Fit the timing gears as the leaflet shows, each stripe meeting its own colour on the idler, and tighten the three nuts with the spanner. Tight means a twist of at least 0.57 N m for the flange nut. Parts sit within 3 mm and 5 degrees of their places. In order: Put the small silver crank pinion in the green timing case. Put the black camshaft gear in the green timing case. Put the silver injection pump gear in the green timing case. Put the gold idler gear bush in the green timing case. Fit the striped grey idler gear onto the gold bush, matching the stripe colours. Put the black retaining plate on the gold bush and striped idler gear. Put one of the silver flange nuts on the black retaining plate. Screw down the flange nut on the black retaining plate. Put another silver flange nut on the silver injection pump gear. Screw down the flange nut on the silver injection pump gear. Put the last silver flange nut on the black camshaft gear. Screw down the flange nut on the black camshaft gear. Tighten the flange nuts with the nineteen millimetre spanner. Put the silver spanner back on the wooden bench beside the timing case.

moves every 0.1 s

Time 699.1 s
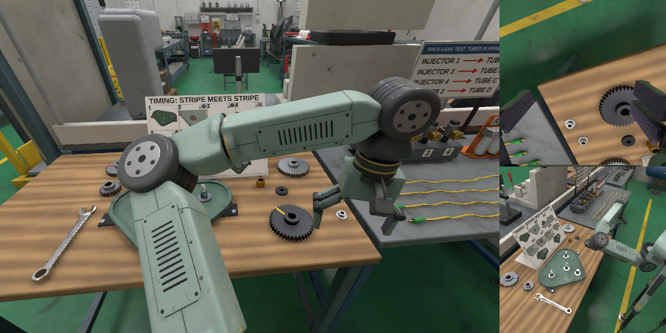C535 R550586322500600500402500522120e463550321

hold
B504503502
B513511508
B525521516
B534529522
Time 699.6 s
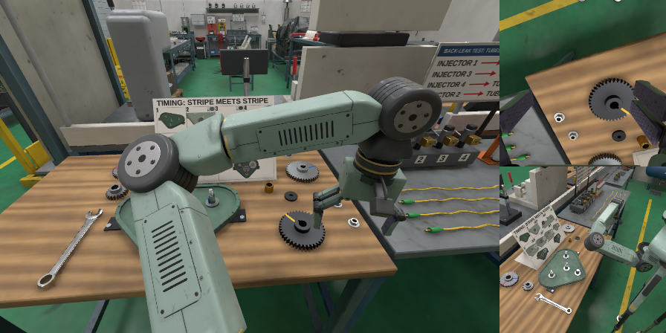C535 R550586322500600500402500522120e465550319

B538533524
B537532523
B530526519
B520516513
hold
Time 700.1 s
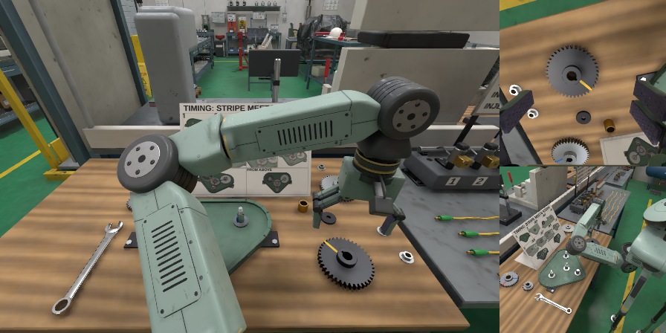C535 R550586322500600500402500522120e464550320

hold
hold
hold
hold
hold
hold
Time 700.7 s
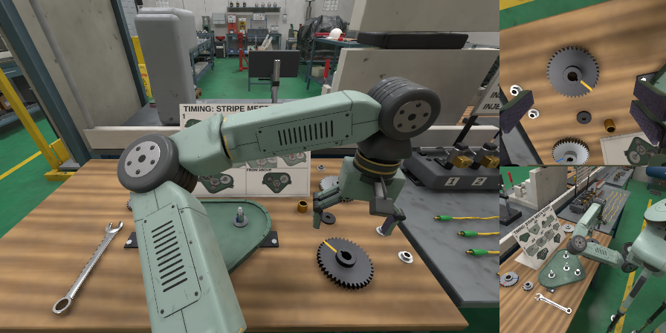C535 R550586322500600500402500522120e463550321

R492501503500495500500
R481501507500489500493
R466502512500481500500
R455503516500475500488
R447504519500470500500
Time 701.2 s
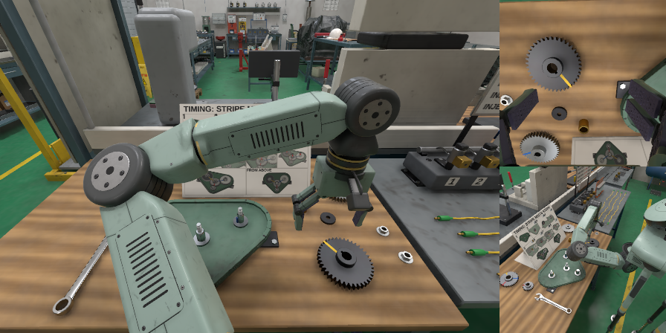C535 R537587326500600500400500497107e451552314

R442504521500466500494
R439504522500465500500e461501459
R440504521500466501492e466487451
R441504521500466501500e473484452
R439504522500464501492e477491458
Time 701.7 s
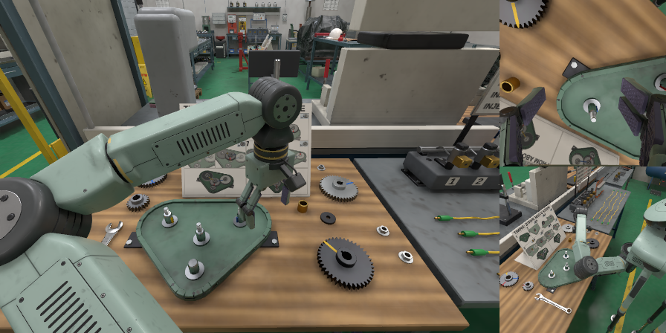C535 R506589338500600500421500439096e431550291

R439504522500465500500e482498466
R439505523500465500491
R439504522500465501500
R440504522500465501491
R440504522500466501500
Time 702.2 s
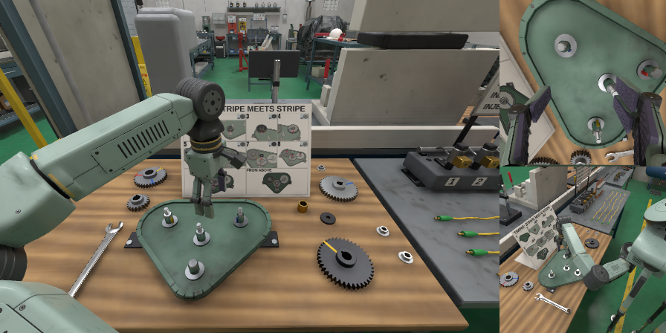C535 R474591349501600499473499404081e424550276

R441504522501466501492
R441504522501466501500
R441504522500466501492
R439505523500465501500
R440505523500465501492
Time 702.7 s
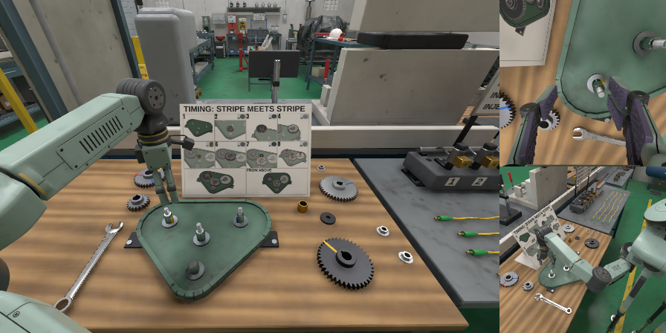C535 R442594360501600499536499407068e423551274

R441504523501465501500
R444505522501467502494
R451510519501472502500
R460515516500477501500
R477520510500486501500
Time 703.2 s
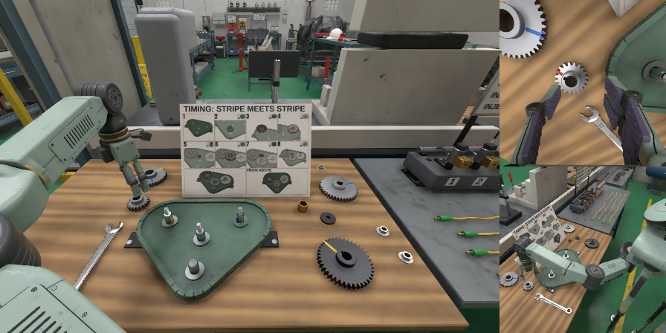C535 R414598370501600499579499439058e425554282

R491523506501494501500
R499516503501499501500
R501506501
hold
hold
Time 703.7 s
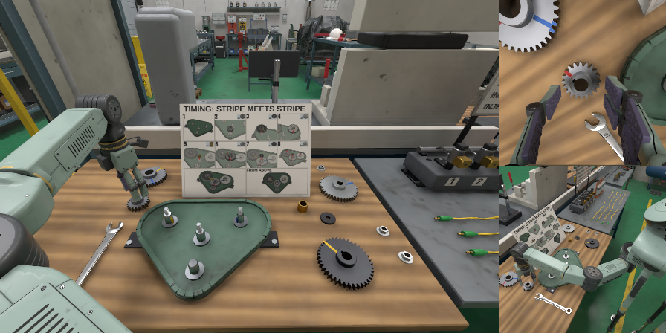C535 R412604371500600500583500444058e425557283

hold
hold
R500507501500500500495
R499514501500500500490
R498518501
R498516501
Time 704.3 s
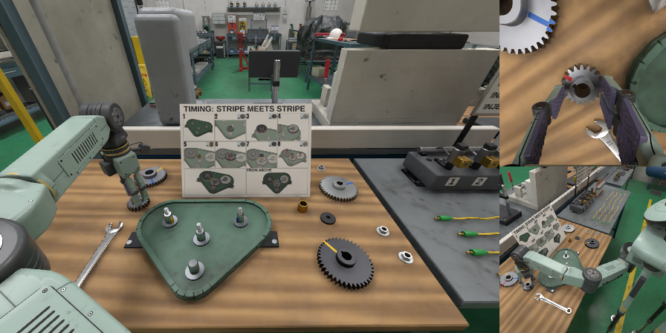C535 R411610372500600500583500444048e424559283

R499510500
hold
hold
R500500500500500500476
hold
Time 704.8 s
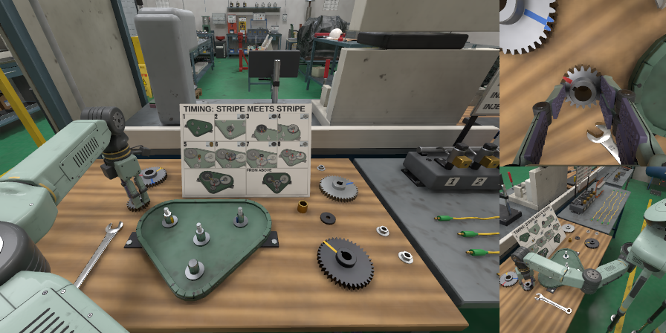C535 R411611372500600500583500444045e424560283

hold
hold
hold
hold
hold
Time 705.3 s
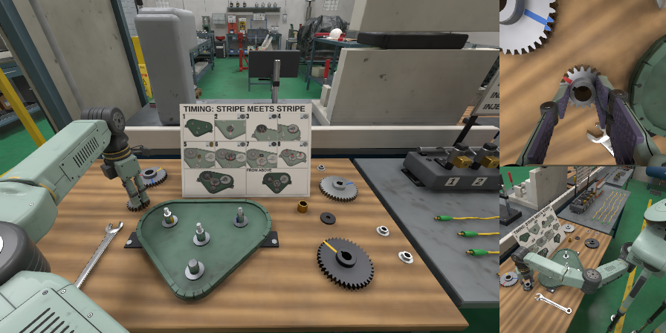C535 R411611372500600500583500444035e424560283

hold
hold
hold
R500490500
R501478499
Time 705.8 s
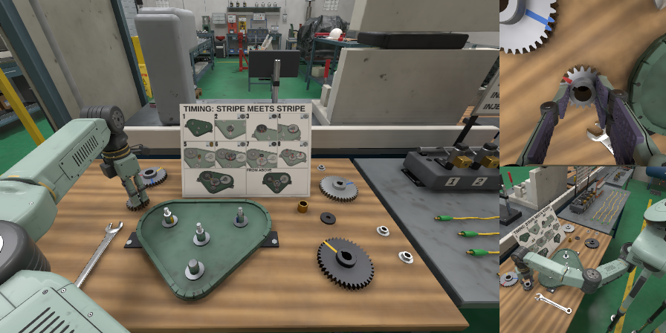C535 R411609371500600500583500444034e424560283

R506462495500501500500
R511454490500502500500
R521456480500504500500
R529466471500505500500
R535480465500506500500
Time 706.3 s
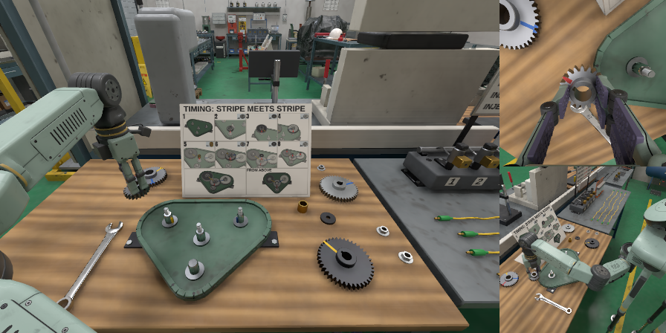C535 R421590362499600501579501439034e424549275

R538491463499507499500
R540498461499508499500e490503467
R541499460499508499500e490508470
R540499460500507499500e492506471
R539499461499507499500
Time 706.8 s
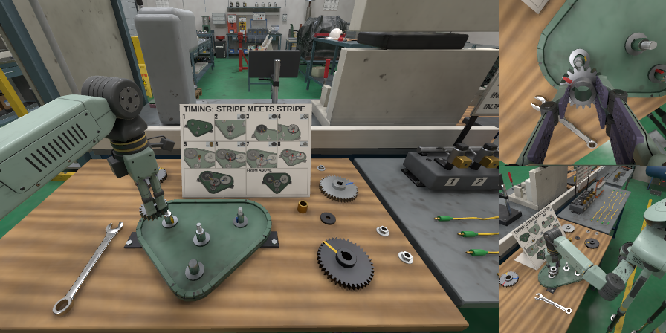C535 R442589342499600501570501429034e420549258

R541500461499508499500
R540500461499508499500
R541499461499507499500
R540500461499507499500
R536507465500507499500
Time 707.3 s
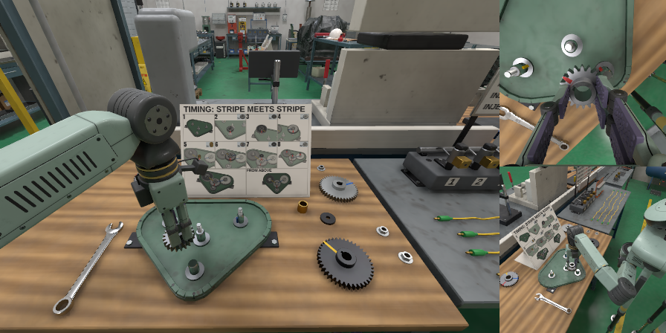C535 R462590322499600500560501420034e419548246

R529514471500505499500
R519519482499503499500
R509520492
R503514498
hold
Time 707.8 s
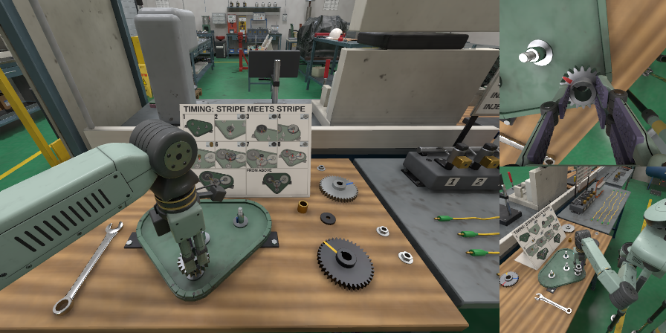C535 R469598315500600500557500418034e418552242

hold
R500499500
R499500500
R497500500500501500500
R496500500
R497502500
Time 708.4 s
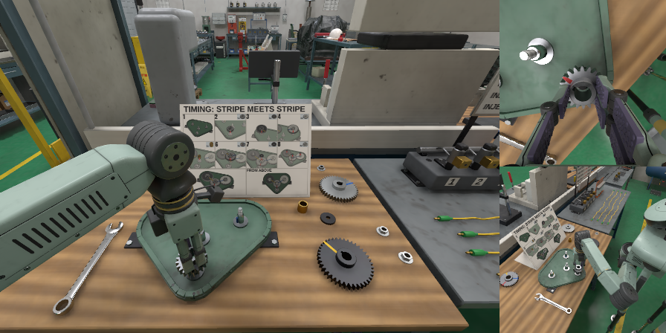C535 R468599315500600500556500417034e418553242

R498504499
R499504499
R500504500
R499506500
R499506500
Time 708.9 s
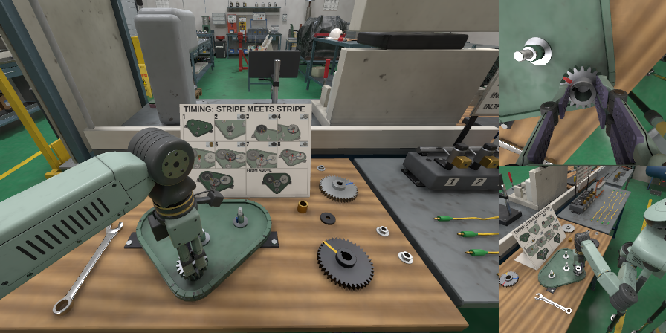C535 R468602315500600500556500417034e417554242

R499504500
R499504500
R499505500
R499505500e500500498
R499505500e500499497
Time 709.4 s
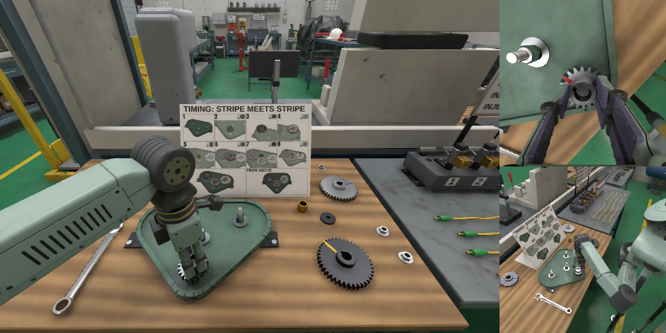C535 R468604315500600500556500417034e417555242

R499504500
R499504500
R499505500
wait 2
R500499500
hold
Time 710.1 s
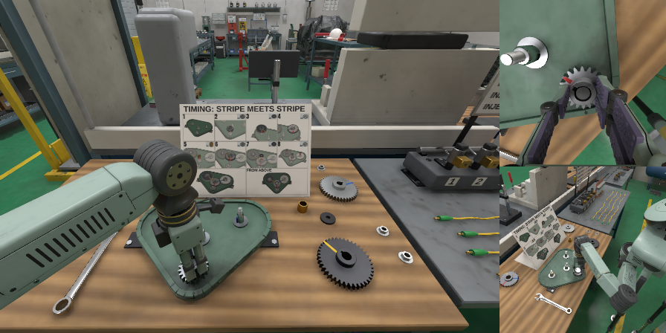C535 R468606315500600500556500417034e417556242

hold
hold
R500500500500500500514
hold
hold
hold
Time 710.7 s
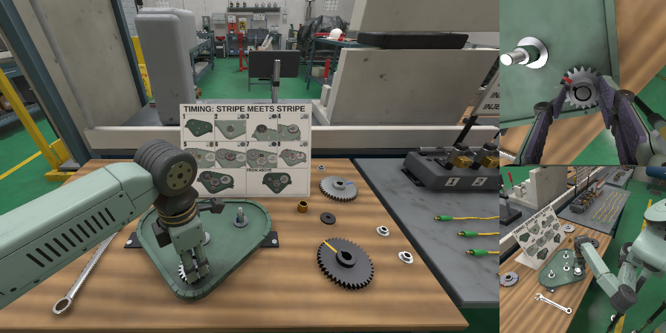C535 R468606315500600500556500417049e417556242

hold
hold
hold
R499493500
R500485499
R507481500500498500500
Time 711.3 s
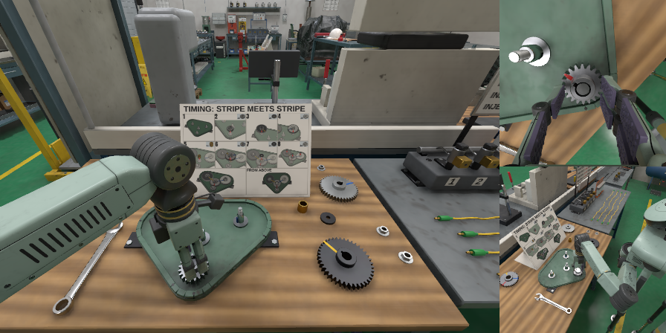C535 R468602315500600500556500417049e417554241

R518482501500496500504
R534488503500493500500
R548495504500489500506e507485537
R557499505500487500500e506495553
R560500505500486499500e511495559
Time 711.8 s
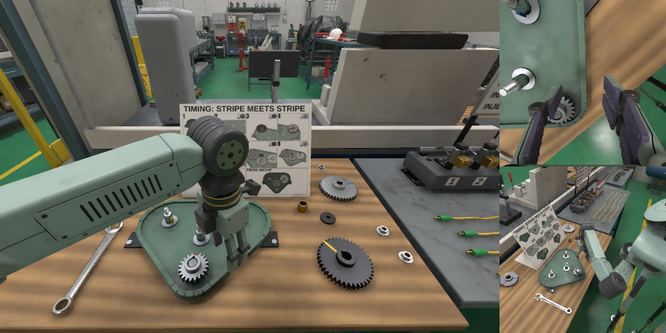C535 R490598317499600500570500428055e421547257

R559499505500486499500e516495561
R559499504500486500505e521500566
R560499505500486499500e527504568
R560499506500486499504e533503565
R558498505500487499500e539503561
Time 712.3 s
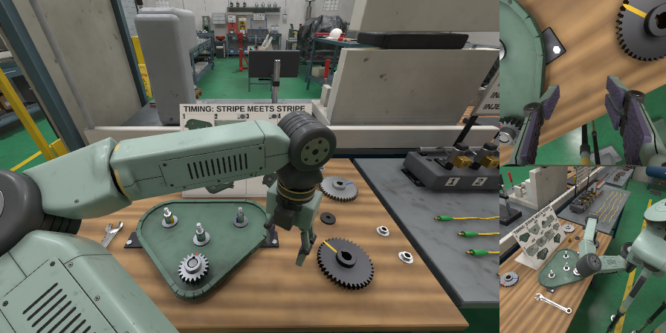C535 R521597320499600500586500448062e434546291

R559499505500487500500e545500556
R560499505501486499500e550503553
R560500506501486499504e552503546
R552505505500488499500e547504536
R543512504500490499500e540513531
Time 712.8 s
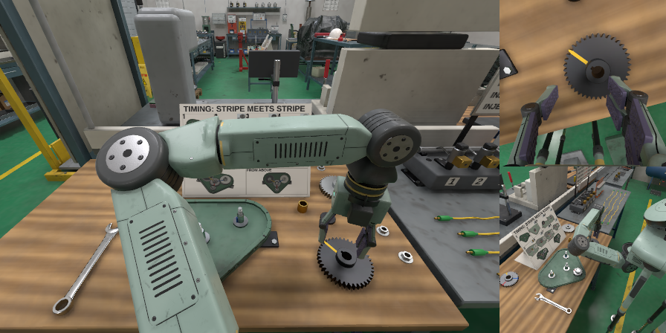C535 R551598322499600500595501469066e459546316

R528518502501493499500e525517522
R513521502e511515512
R503515501
hold
hold
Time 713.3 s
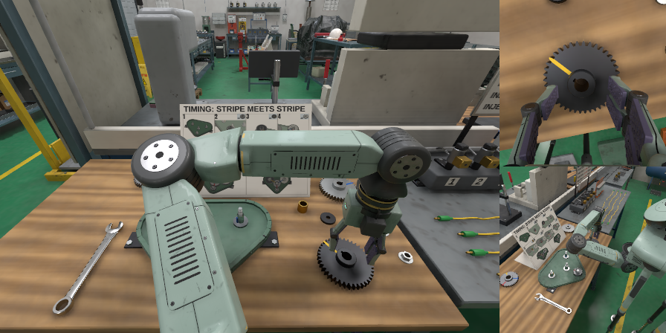C535 R556605322500600500596500474066e466552323

hold
R499507501500500500495
R499514501499500500491
R499517501
R499515501
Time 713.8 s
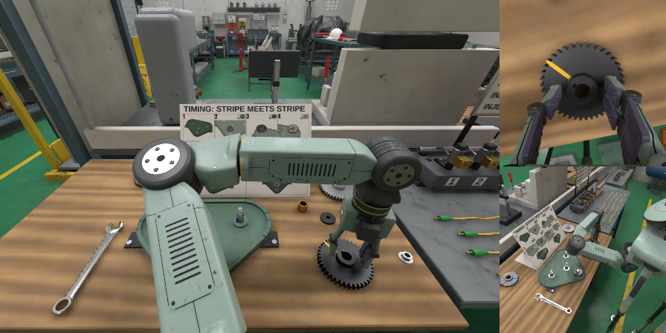C535 R556610323500600499596500474057e466554323

R499510500
hold
hold
R500499500500500500476
hold
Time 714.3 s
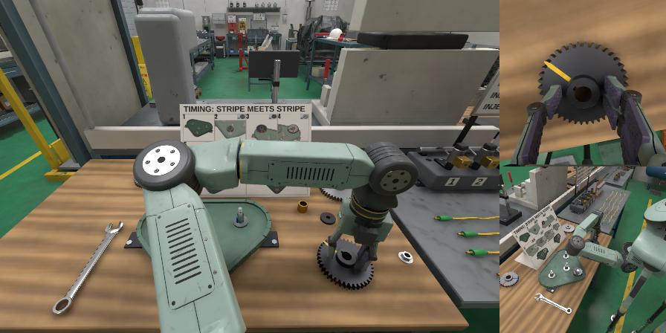C535 R556612323500600500596500474056e466555324

hold
hold
hold
hold
hold
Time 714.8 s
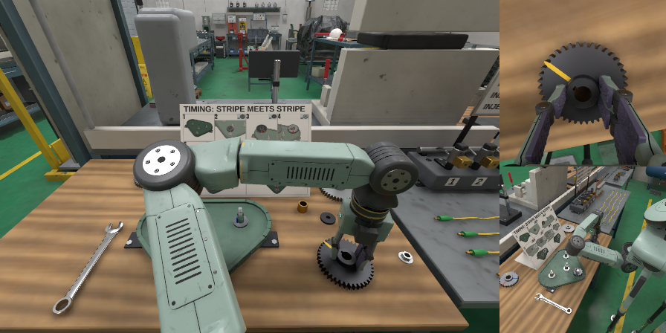C535 R556612323500600500596500474043e466555324

hold
hold
hold
R500489500
R498477501501501500500
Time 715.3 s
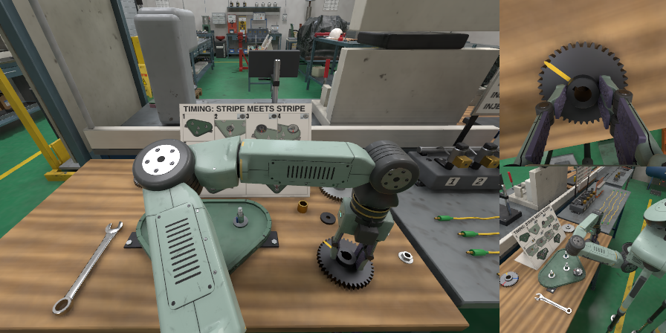C535 R556610322500600499596500474043e465554323

R492459503501506499500
R482447504500513500500
R467455508500523500500
R454472511500531500500e462509481
R446487513500536500500e454510473
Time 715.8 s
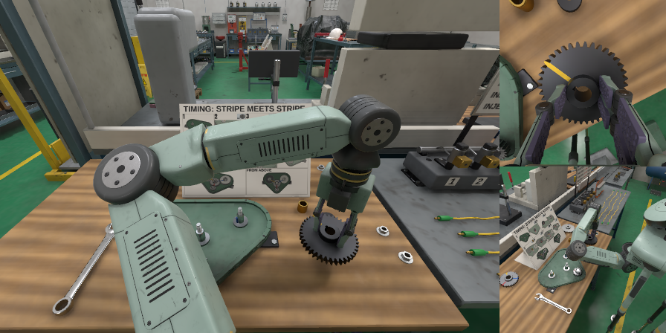C535 R540593327500600500580500440043e455553317

R443491514500538500500e453504465
R442493513500540500500e455501460
R442493513500540500500e461495456
R442493514501540501500e466492455
R443492514501539501500e471492456
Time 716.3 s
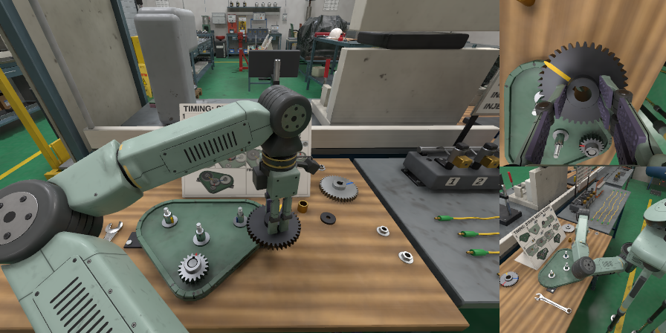C535 R510591334500600500520500402043e434554296

R444492514500538500500e476495459
R442493514500540500500e480495460
R442493514500540500500e484494463
R443492514501539501500e487498469
R443492514501539501500e490498473
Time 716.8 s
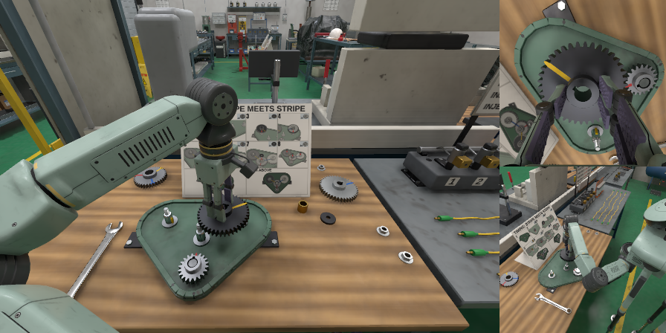C535 R480589341500600500450500413043e423553277

R443493514500540500500e492499477
R443493514500539500500e495496480
R444493514501539501500e497495483
R447492513501536501500e499494489
R454493512500532501500e498501495
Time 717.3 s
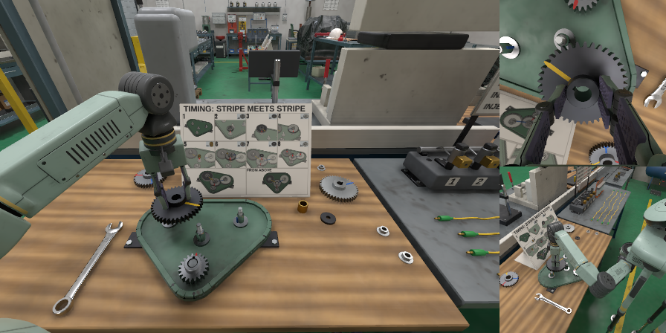C535 R451588348501600499406500466043e420553267

R467501509500523501500e497508499
R480510506501515501500e496512499
R491514503500508500500e497509498
R498512501
R501510500500500500500
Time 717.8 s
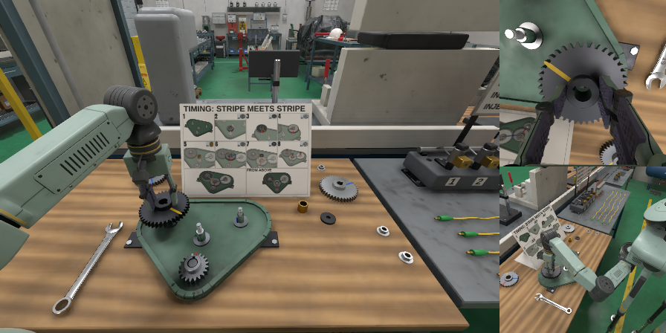C535 R443596350500600500401500485043e419558267

R501507499
R501502499
hold
hold
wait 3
R500494499
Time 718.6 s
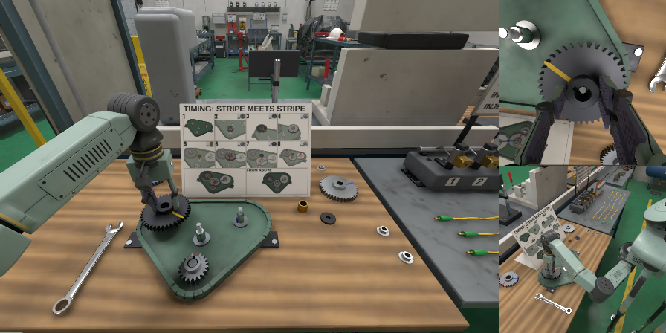C535 R443598350500600500401500484043e418560266

hold
hold
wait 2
R500497500
R500500500
R500501500
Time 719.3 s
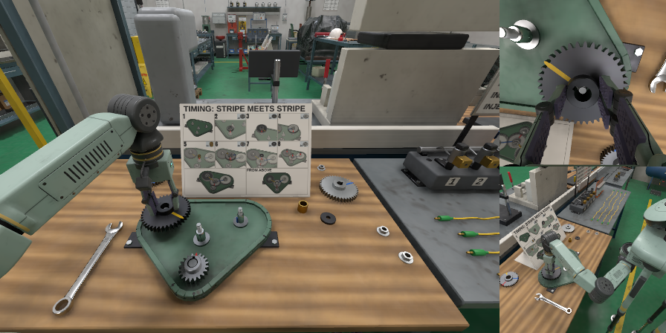C535 R443599350500600500401500484043e418560266

R500501500
R500501499
R500502499
R500502499
R500501499
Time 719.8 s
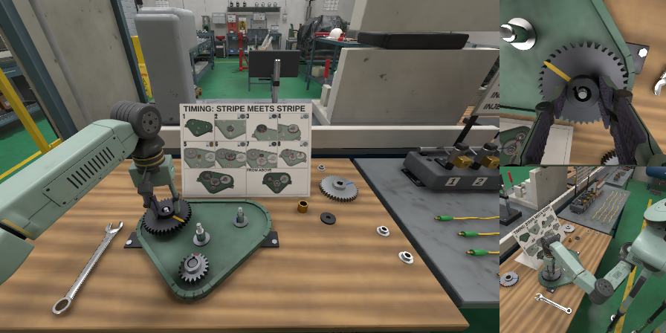C535 R443602350500600500401500484043e418562266

R500501500
R500501500
R500501500
R500501499
R500501499
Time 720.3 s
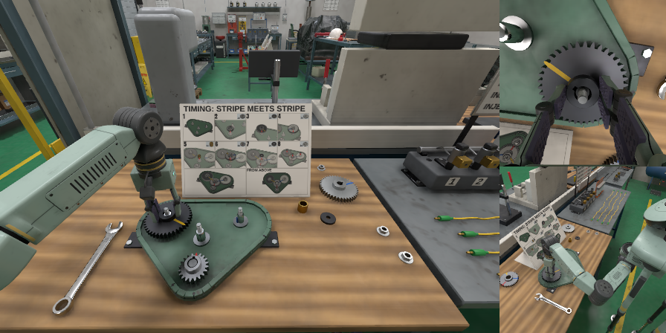C535 R443606350500600500401500484043e417563266

R500501500
hold
hold
R500495500
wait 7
R500499499500500500515
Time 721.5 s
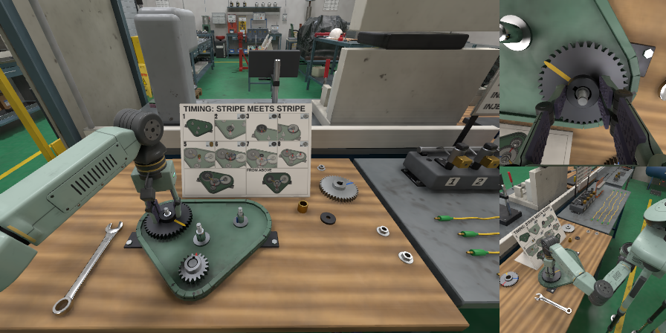C535 R443606350500600500401500484043e417564266

R500499499500500500514
hold
hold
R500499500
R500491500
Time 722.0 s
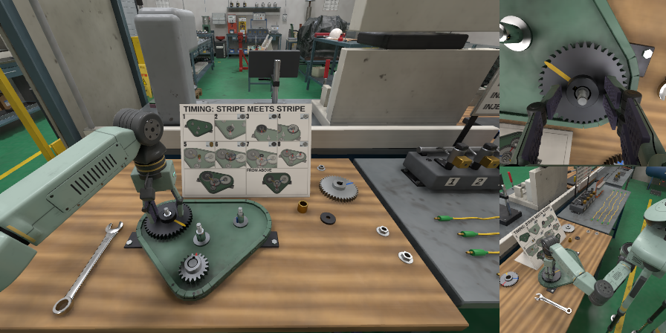C535 R443606350500600500401500484057e417564266

R501481500
R504472501
R511469503
R526480507
R542492510
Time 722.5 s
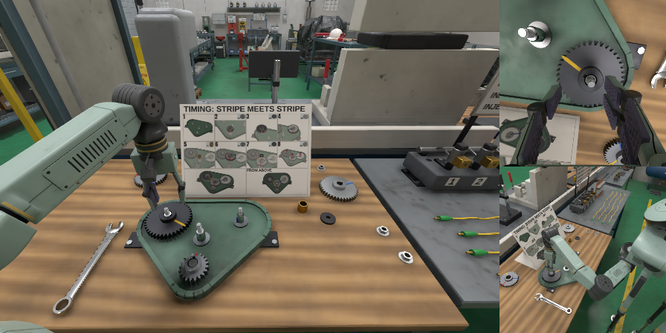C535 R449594352500600500401500484057e420557270

R553500513
R558501514500500500503
R560502514
R560502514
R561501514
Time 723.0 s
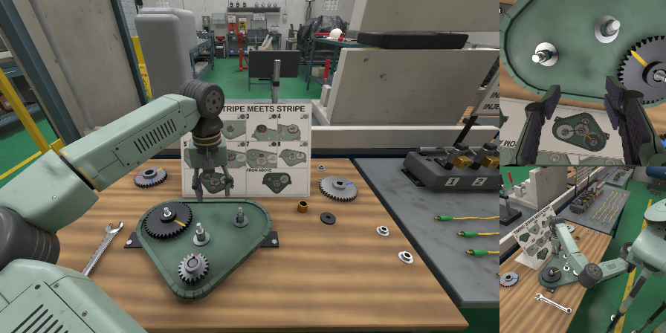C535 R478594359500600500401500484060e428554287

R561501515e527490536
R559501515
R560501515
R561501515501500500503
R560501514
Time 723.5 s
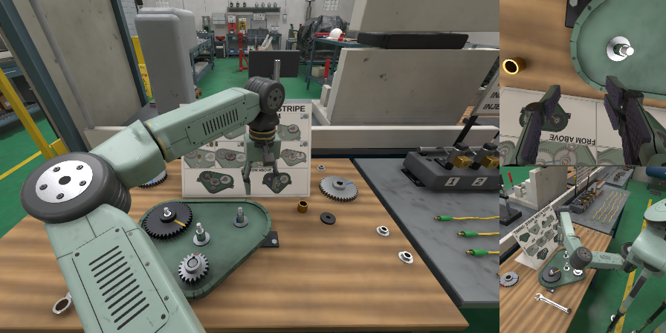C535 R510595367499600500401499484060e445549307

R560501514
R559501514
R560501515
R559501515
R561502515
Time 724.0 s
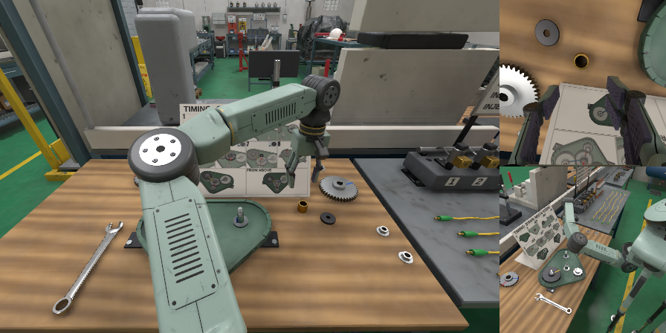C535 R541595374499600500401499484063e469549323

R560502516501500499503
R557502521
R554503526
R545508528
R534514526
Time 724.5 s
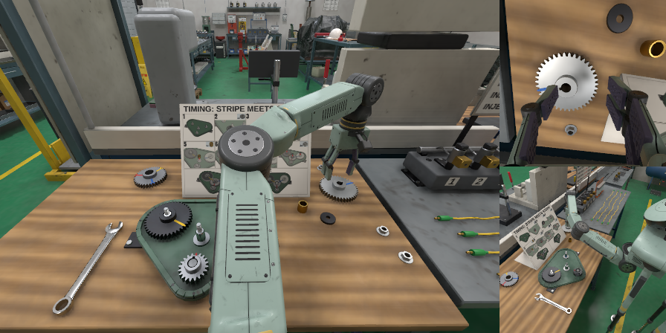C535 R570597385500600499401500484066e500552331

R519520518
R508522509
R500514504
hold
R499500500
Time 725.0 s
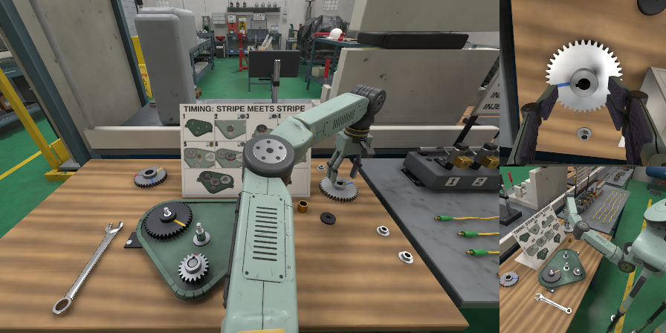C535 R576604390500600500401500484066e507557333

hold
hold
hold
hold
R500500501
R500501501
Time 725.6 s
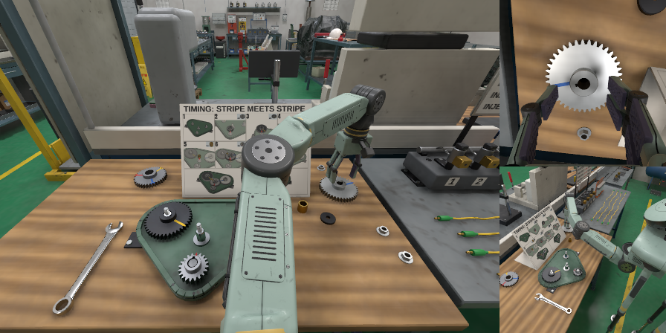C535 R575604391500600500401500484066e507557333

hold
hold
hold
R499507499500500500496
R499513498500500500491
R499517498
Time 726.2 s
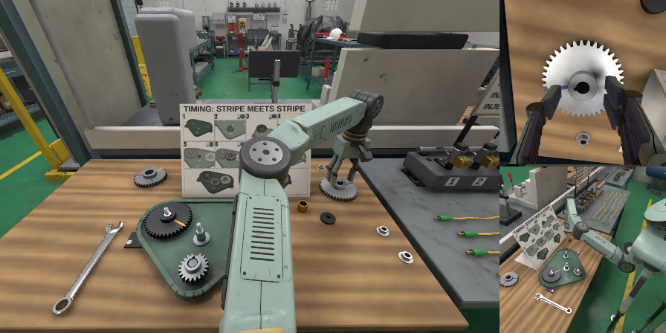C535 R575608390500600500401500484057e506558333

R500516499
R500510500
hold
hold
R500500499500500500476
hold
